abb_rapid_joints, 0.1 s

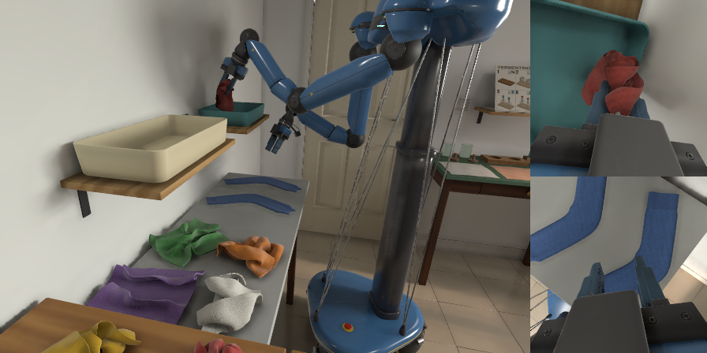R joints 14 -7 125 24 -95 -42, 458 -218 184, 43 31 -85, 57 -82 0, 44. L joints -32 56 82 -10 -110 108, 662 -105 467, 48 -11 -87, 86 -11 49, 24. Torso joints 757. Base. Camera 433 1207 577, 3 -94 -35, -100 -5 2
T_ROB_R: MoveAbsJ [14.1,-7.1,125.2,23.9,-95.4,-41.7], vmax, fine, tool0;
T_ROB_R: g_MoveTo 43.5;
T_ROB_L: MoveAbsJ [-32.1,55.9,82.5,-10.1,-109.9,108.1], vmax, fine, tool0;
T_ROB_L: g_MoveTo 24.3;
Set_torso [756.6];
Set_base [0.0,0.0,0.0];

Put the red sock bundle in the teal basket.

T_ROB_L: MoveAbsJ [-32.1,55.3,78.9,-9.7,-108.1,108.4], vmax, fine, tool0;
T_ROB_L: g_MoveTo 24.0;
Set_base [0.0,-0.1,0.0];
